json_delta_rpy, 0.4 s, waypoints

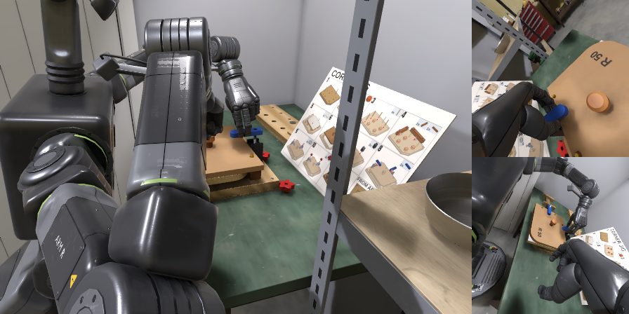R 242 -181 224, 0 0 -100, 34 94 0, 35, tips 15 12 124, 15 81 125, 6 43 75, -10 40 67, -21 39 59. L 426 97 131, 18 0 -98, -1 100 -1, 19, tips 16 -28 124, 23 -62 126, 7 -62 125, -10 -43 56, -21 -39 54. Base. Camera 162 -696 492, 26 84 -47, 96 -29 1

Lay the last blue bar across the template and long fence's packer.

{"right": {"position": {"x": -0.1, "y": 0.0, "z": 0.0}, "thumb": {"thumb_x": 0.1, "thumb_y": 0.0, "thumb_z": 0.0}, "middle": {"middle_x": 0.0, "middle_y": 0.0, "middle_z": 0.1}, "ring": {"ring_x": -0.1, "ring_y": 0.4, "ring_z": -0.2}, "little": {"little_x": 0.6, "little_y": -0.7, "little_z": 0.1}}, "left": {"position": {"x": 0.3, "y": -0.2, "z": -2.9}, "rotation": {"roll": -0.2, "pitch": -0.1, "yaw": 0.0}, "grip": 0.04, "thumb": {"thumb_x": 2.1, "thumb_y": -21.1, "thumb_z": -7.0}, "index": {"index_x": -1.7, "index_y": 12.0, "index_z": -4.0}, "middle": {"middle_x": -1.3, "middle_y": 10.3, "middle_z": -4.0}, "ring": {"ring_x": -0.3, "ring_y": 0.7, "ring_z": -0.1}, "little": {"little_x": 0.6, "little_y": 0.0, "little_z": 0.4}}}
